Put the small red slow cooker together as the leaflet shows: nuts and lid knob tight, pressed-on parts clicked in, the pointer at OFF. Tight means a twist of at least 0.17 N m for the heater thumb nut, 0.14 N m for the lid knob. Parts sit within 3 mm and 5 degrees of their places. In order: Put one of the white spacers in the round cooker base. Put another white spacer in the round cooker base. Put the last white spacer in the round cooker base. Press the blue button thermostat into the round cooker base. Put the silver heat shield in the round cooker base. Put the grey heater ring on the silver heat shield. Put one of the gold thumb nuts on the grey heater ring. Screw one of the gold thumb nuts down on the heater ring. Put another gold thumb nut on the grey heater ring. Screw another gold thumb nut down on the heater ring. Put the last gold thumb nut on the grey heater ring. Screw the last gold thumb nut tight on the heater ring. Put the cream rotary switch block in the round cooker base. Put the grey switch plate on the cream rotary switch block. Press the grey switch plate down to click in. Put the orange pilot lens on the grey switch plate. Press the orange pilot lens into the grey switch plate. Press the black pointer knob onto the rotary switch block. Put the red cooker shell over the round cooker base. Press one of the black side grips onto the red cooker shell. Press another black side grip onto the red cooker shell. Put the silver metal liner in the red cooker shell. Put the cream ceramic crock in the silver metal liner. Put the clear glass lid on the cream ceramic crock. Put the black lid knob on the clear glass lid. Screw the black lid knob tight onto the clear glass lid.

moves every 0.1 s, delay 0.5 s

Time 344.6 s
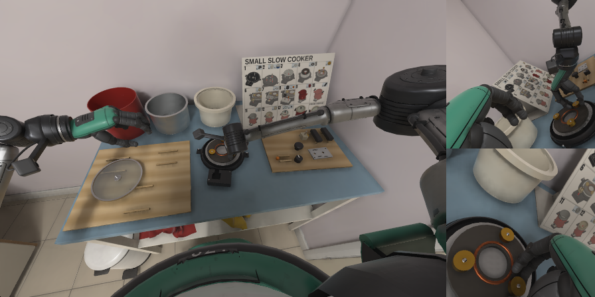C552 R511616339499600501522500598030t515524625i524569625m506569626r490540566l479539559e585538307 L442580323551582528428558462046t515484625i524423625m506423625r490460566l479461560e396586227 E491548

Ri500493500
Rt500507498i499497499m500496498
Rt501517495i498493497m500491496r500501498l500500498
Rt503526491i498489495m500487495r500500497
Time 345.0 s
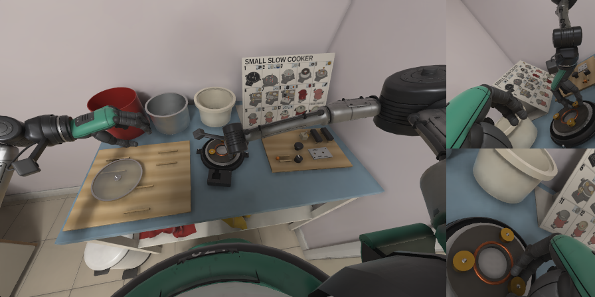C552 R511615339499600501522500597020t515528625i524563626m506564626r490540566l479539559e585538307 L442580323551582528428558462046t515484625i524423625m506423625r490460566l479461560e396586227 E491548

Rt503528490i498486495m499485494r500500497l501500497
Rr500500497
Rr500500497l501501498
Rt502526490r500500497l500500498
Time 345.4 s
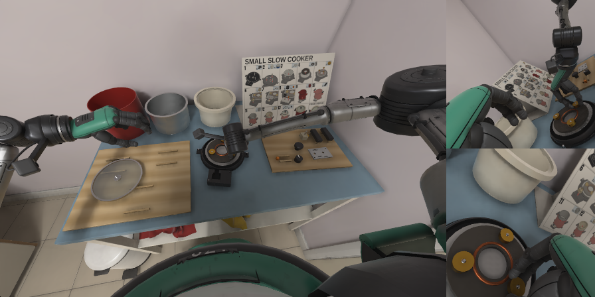C552 R511615339499600501522500597018t515529625i524560626m506564626r490540566l479539559e585538307 L442580323551582528428558462046t515484625i524423625m506423625r490460566l479461560e396586227 E491548

Ri497488495r500500497l500500498
hold
Rr500501497l500501498
hold
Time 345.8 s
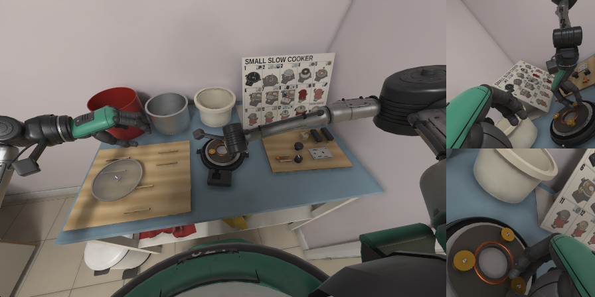C552 R511616339499600500522500598014t516531624i525558625m505563625r490540562l479540556e585538307 L442580323551582528428558462046t515484625i524423625m506423625r490460566l479461560e396586227 E491548

hold
Rt501526490r499501499l500501498
hold
hold
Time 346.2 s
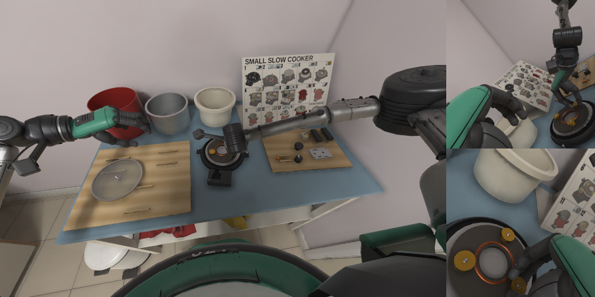C552 R511616339499600500522500598014t516532624i525558625m505563625r490540558l479540553e585538307 L442580323551582528428558462046t515484625i524423625m506423625r490460566l479461560e396586226 E491548

Rr500502499
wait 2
R501500500500505500500
R501500500500509500500
R501501500500511500500
R501500500500510500500
R501500499500506500500
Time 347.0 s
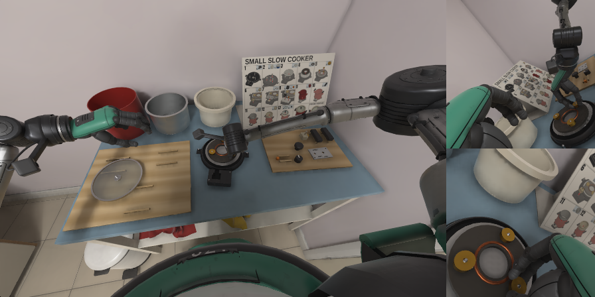C552 R511616339499600500522500598014t516532624i525558625m505563626r490543556l478542551e585538307 L442580323551582528428558462046t515484625i524423625m506423625r490460566l479461560e396586226 E491548

hold
Rm500483493
hold
R502500500500502500500
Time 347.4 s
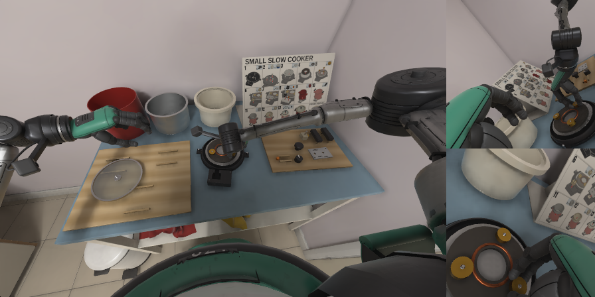C552 R511616339499600501535500594014t513532624i525557625m505564626r490543556l478542551e583540308 L442580323551582528428558462046t515484625i524423625m506423625r490460566l479461560e396586227 E491548

R502500500500507500500
R502500500500511499500e492502503
R502500499499508499500t506526490i497490496m500483492
hold
R502500499500501500500
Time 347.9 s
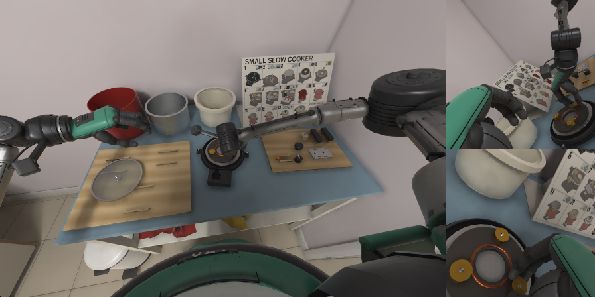C552 R511616339499600501538500593014t513532624i525557625m506564626r490543556l478542551e582540308 L442580323551582528428558462046t515484625i524423625m506423625r490460566l479461560e396586226 E491548

hold
R501500499500502500500
R501500500500506500500
R501500500500510500500t508526490
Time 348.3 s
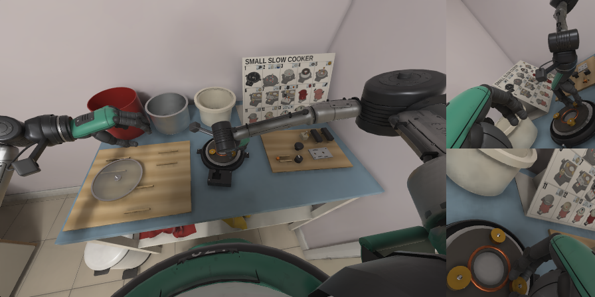C552 R511616339499600500546500589014t512532624i524557625m507565626r490543556l478542551e580541309 L442580323551582528428558461046t515484625i524423625m506423625r490460566l479461560e396586226 E491548

R501500500500508500500
R501500500500504500500
hold
Rt510526490m498482492
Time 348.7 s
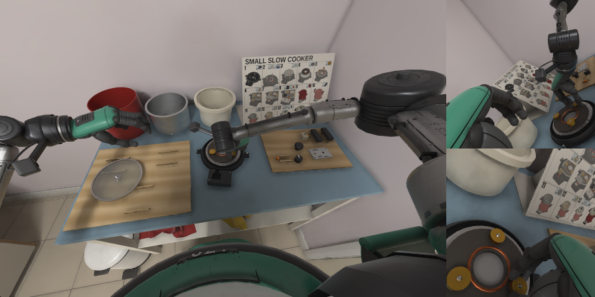C552 R511616339499600501550500587014t512532624i524557625m507565626r490543556l478542551e579541309 L442580323551582528428558461046t515484625i524423625m506423625r490460566l479461560e396586226 E491548

R502500499499501500500
R501500499499505500500t497518493i499494498m498481492
R499499499500508500500t496514494i498491497m499491496
R498499498t496514494m499492497e494499502
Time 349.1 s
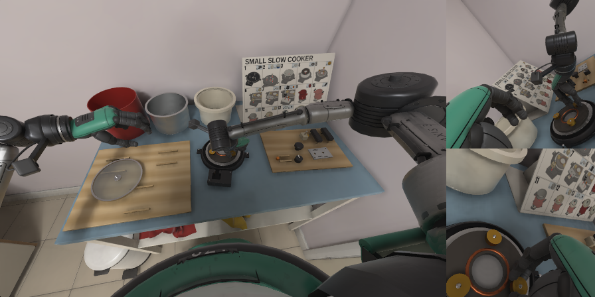C552 R511616339499600501556499583012t515533624i524555624m508565626r490543556l478542551e577542310 L442580323551582528428558461046t515484625i524423625m506423625r490460566l479461560e396586226 E491548

R498499498500502500500t497515493i498489496
Rm499492497
Rt498516493i498488496m500491496
R499499498
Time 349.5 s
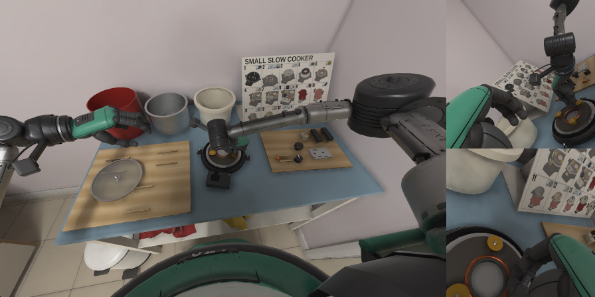C552 R511616339499600501561500579000t521545621i523554624m506554623r490543556l478542551e576543310 L442580323551582528428558461046t515484625i524423625m506423625r490460566l479461560e396586226 E491548

R499495498m500490495
R499491499t498517492i498487495
R499489500
R500491500m498493497
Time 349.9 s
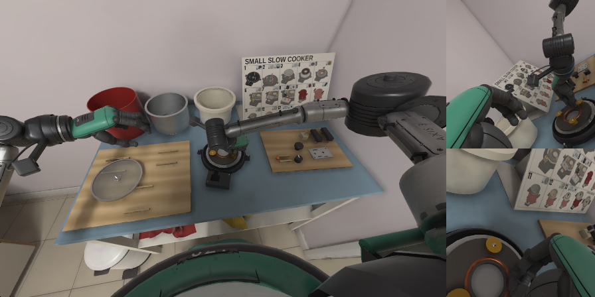C552 R511616340500600501563500578000t520545621i523554624m506554624r490543556l478542551e575542310 L442580323551582528428558461046t515484625i524423625m506423625r490460566l479461560e396586226 E491548

R500494501t499517492i497486494
Rt496492503i501500500m500508505r500499502l500499502
Rt497496503i501496500m501504505r500497510l501497509
Rt497495502i501499500m501508504
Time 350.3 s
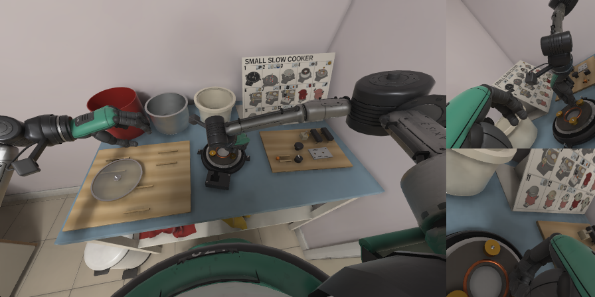C552 R511613340499600500562500578000t519546621i523554625m506548621r490543556l478542551e576541310 L442580323551582528428558462046t515484625i524423625m506423625r490460566l479461560e396586226 E491548

R501500494500491500500t499490501i500508500m501511501
R503500486500478500500t499485500i500517500m500516500
R504500486501480500500t500485500i500515500m500514500
R502500493501491500500t500491500
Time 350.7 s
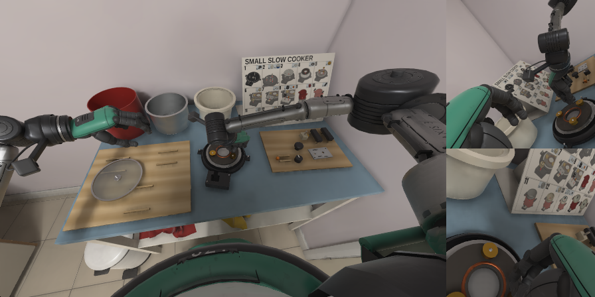C552 R511612340499600501562500578000t516542623i524554626m506551624r490541559l478540554e576541310 L442580323551582528428558461046t515484625i524423625m506423625r490460566l479461560e396586226 E491548

R500500499500498500500
hold
hold
Lt508496500i501494500m500498501
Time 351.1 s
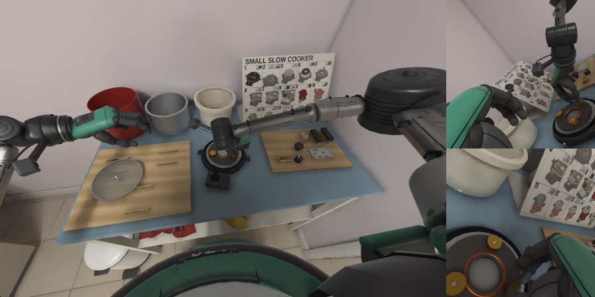C552 R512612336500600501544499590023t515528624i524566626m506566625r490540566l479539560e582539309 L442580323551582528428558462046t515484625i524423625m506423625r490460566l479461560e396586227 E491548

Lt535479496i501480499m500485503r500503508l500501503
Lt551457482i503452486m500460500r497485541l499498522
Lt543439465i502446475m499443488r494437552l490471542
Lt509434455i501463478m498444475r493403525l482427529
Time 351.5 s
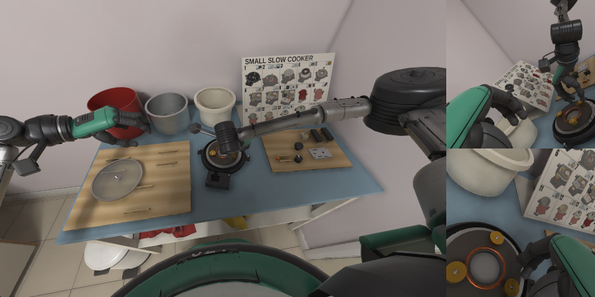C552 R512612336500600501542499591030t515524624i524569625m506569625r490540566l479539560e582539308 L442580323551582528428558461046t515484625i524423625m506423625r490460566l479461560e396586226 E491548

Lt487452466i500482485r496418494l483422502
Lt493480482i500492493l487449483
Lt497496497i498502502m500500499
Lt500511508i492528522m499525516r500512508l498501500
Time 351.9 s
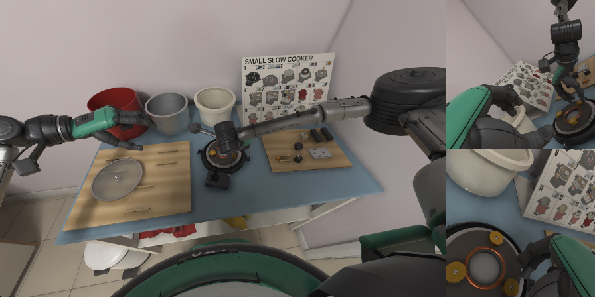C552 R512612336500600501543499590030t515524624i524569625m506569625r490540566l479539560e582539308 L442580323551582528428558461049t568444608i526376614m506382626r487443610l478457585e396586227 E491548

Lt490524514i491561530m500577516r502554516l504529516
Lt478536511i494578520m502599479r506589489l514568506
Lt467543499i498560505m502572455r506576456l518573476
Lt473532492m502529460r509539452l512547459
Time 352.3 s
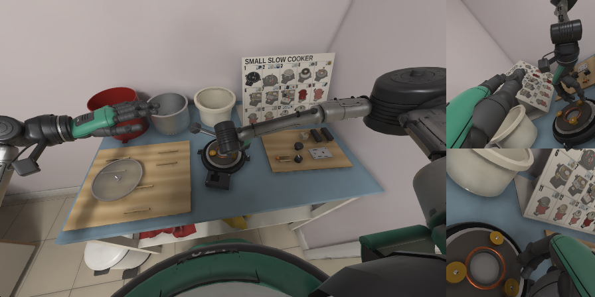C552 R512612336500600501543499590030t515524624i524569625m506569625r490540566l479539560e582539308 L442580323551582528428558462031t563400575i526358599m504349605r483362604l458379588e396586227 E491548

Lt483518494i500510498r503508474l507514467
Lt492508497i500503499m501502493r500502490l503501486
Lt497502498i500504499r500500494l501500495
L507504503499501501500t498501499i500502499m500500497
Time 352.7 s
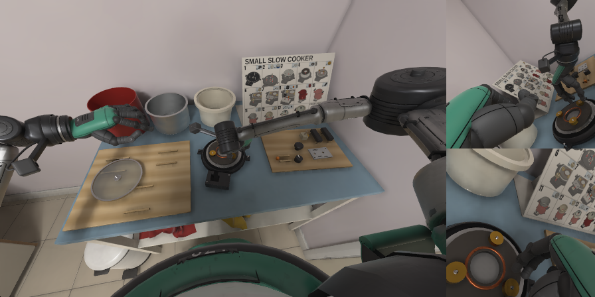C552 R512612336500600501543499590030t515524624i524569625m506569625r490540566l479539560e582539308 L442580323551582528428558461000t540435588i517438628m505452594r488452596l470447594e396586226 E491548

L516511508498503502500t498501498i500501500
L525518514498504503500
L533524518497505505500i500501500
L538527520496506506500
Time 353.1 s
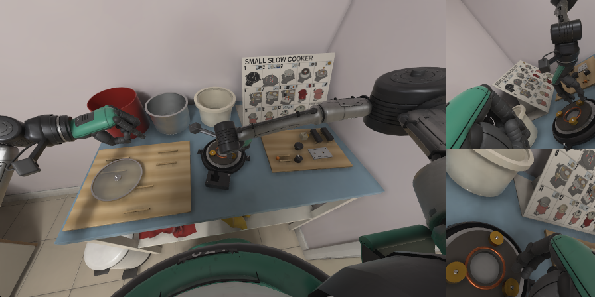C552 R512612336500600501543499590030t515524624i524569625m506569625r490540566l479539560e582539308 L442580323551582528428558461000t523455582i517451625m506457575r491460568l477461560e396586226 E491548

L539527521496506505500
L540528521496506505500
L540528520496506506500
L540528520496506506500
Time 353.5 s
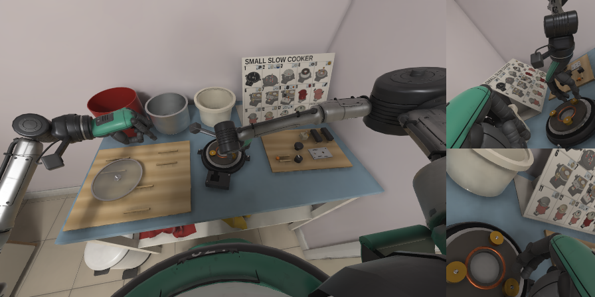C552 R512612336500600501543499590030t515524624i524569625m506569625r490540566l479539560e582539308 L452588328548585522423553464000t521456581i517451625m506457574r490460566l478461560e399587234 E491548

L539528521496506505500
L539528520497506505500
L537526519497506505500
L530521516497505504500
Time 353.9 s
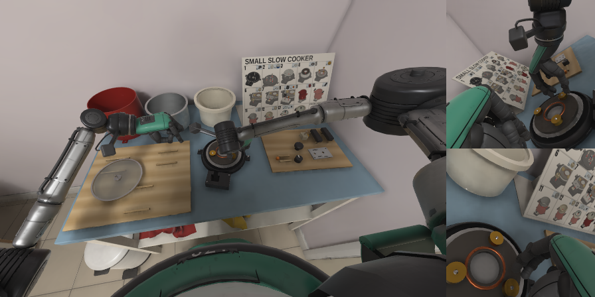C552 R512612336500600501543499590030t515524624i524569625m506569625r490540566l479539560e582539308 L469600337543590511416544468000t521456580i517452625m506457574r490460566l478461560e407588249 E491548

L522515511498503503500
L512508506
L504503502500500501500
hold
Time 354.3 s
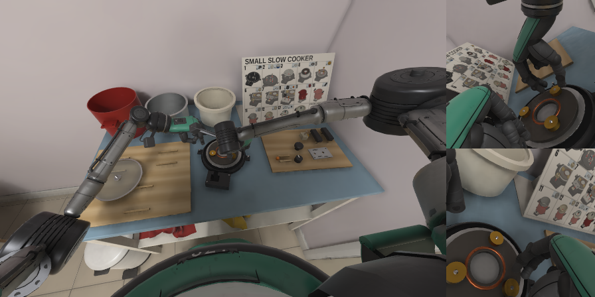C552 R512612336500600501543499590030t515524624i524569625m506569625r490540566l479539560e582539308 L485612345537593501410536475000t521456580i517452625m506457574r490460566l478461560e419587263 E491548

hold
hold
L500501500
L500504500
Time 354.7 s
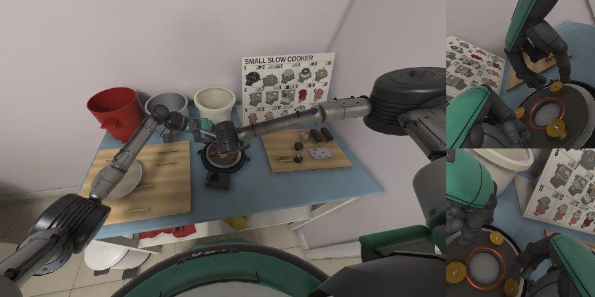C552 R512612336500600501543499590030t515524624i524569625m506569625r490540566l479539560e582539308 L491617348534594498408533476000t521456580i517452625m506457574r490460566l478461560e425586268 E491548

L500506500
L500507499
L500507499
L500509499
L500510500
